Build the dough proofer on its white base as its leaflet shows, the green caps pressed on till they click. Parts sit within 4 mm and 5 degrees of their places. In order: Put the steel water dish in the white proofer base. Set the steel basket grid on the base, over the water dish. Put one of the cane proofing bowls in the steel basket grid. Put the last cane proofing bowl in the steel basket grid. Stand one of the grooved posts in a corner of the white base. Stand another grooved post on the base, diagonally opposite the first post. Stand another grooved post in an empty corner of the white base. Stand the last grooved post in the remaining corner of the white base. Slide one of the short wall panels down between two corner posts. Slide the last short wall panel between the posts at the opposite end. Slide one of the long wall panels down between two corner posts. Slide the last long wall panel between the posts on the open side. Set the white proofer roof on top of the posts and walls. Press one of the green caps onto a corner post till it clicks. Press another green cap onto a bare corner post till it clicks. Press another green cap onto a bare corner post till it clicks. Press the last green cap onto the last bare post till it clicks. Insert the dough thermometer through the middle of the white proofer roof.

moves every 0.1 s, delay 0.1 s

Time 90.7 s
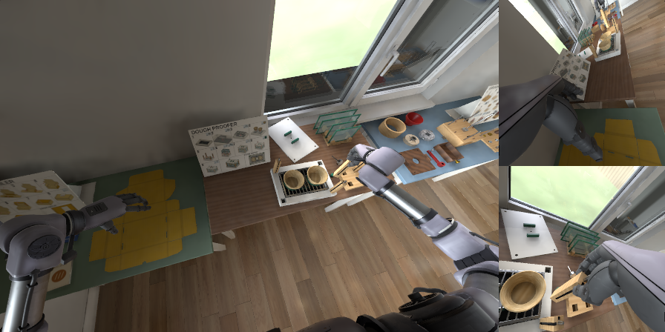C564 R608664339501600500527500596017t514531624i522564625m505562625r488542556l472540551e635609239 L397647274500600500433500426096t515512623i526395624m505394625r484394622l460398603e387621181 E483563

R446499492500463501500
R448499490500463501500
R451500489500463501500
R453501487500462501500t508543477i498476490r500501499l500501500
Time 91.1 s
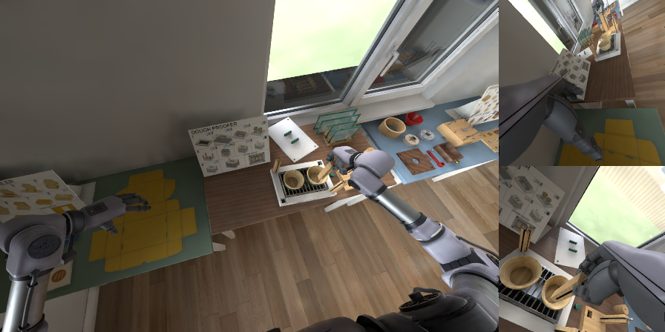C564 R587664335501600500477500597017t514531624i522564625m505562625r488542556l472540551e631615238 L397647274500600500432500426096t515512623i526395624m505394625r484394622l460398603e387621181 E483563

R455502486500463501500
R457502484500463501500
R460503483500463501500
R462503482500462501500
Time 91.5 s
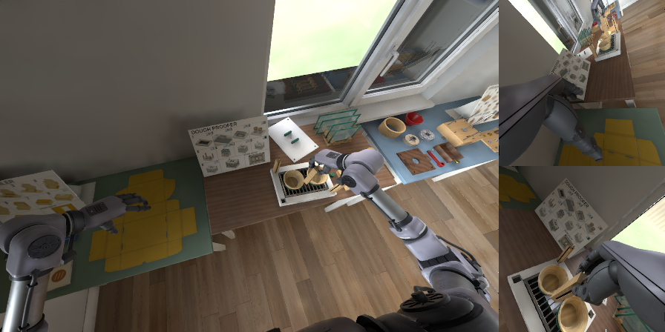C564 R569665328501600500431500573017t515531624i522564625m505562625r488543555l472540551e625624239 L397647274500600500432500426096t515512623i526395624m505394625r484394622l460398603e387621181 E483563

R463504481500463501500
R466505479499463500500
R468506477499462500500
R471509477499463501500
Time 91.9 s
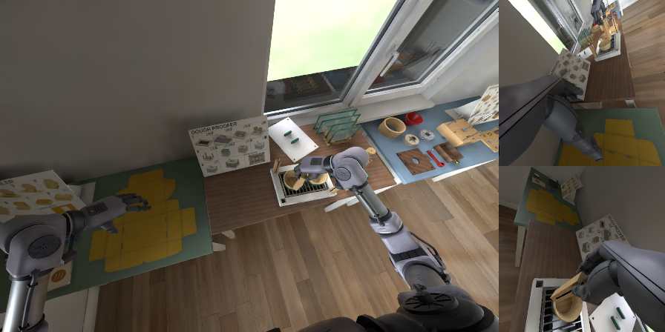C564 R555667320501600500404501529017t515531624i522564625m505562625r488543555l472540551e613633243 L397647274500600500432500426096t515512623i526395624m505394625r484394622l460398603e387621181 E483563

R474515477500465501500
R479524481500472500500
R487534489499483500500
R494533495499492500500
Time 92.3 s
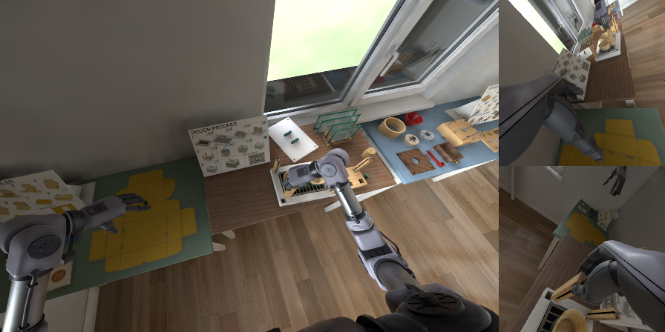C564 R545675311500600501401500484017t516531624i522564625m505562625r488543555l472540551e596644244 L397647274500600500432500426096t515512623i526395624m505394625r484394622l460398603e387621181 E483563

R499523498
R500511500
hold
hold
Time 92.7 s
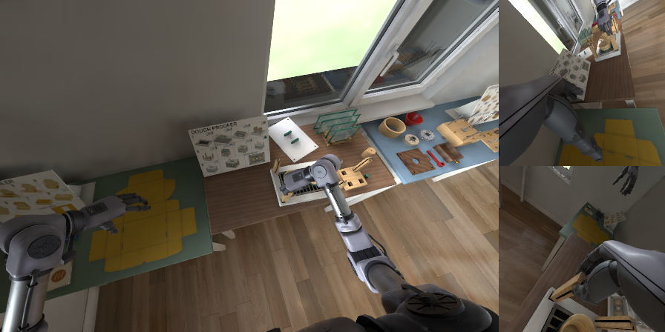C564 R545684310500600500402500481017t516531624i522564625m505562625r488543555l472540551e589647242 L397647274500600500432500426096t515512623i526395624m505394625r484394622l460398603e387621181 E483563

hold
hold
R493501505495494493500
R486502510490489487500
R484502509491491490500
